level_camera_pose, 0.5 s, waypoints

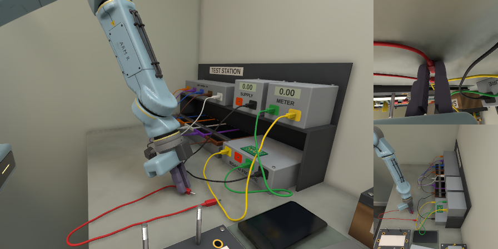R -1 258 389, 36 91 -21, 50 1 87, 9. Base. Camera 275, 1 28 96, 100 -2 0
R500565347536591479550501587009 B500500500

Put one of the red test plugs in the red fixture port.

R500555352540591489526500596000
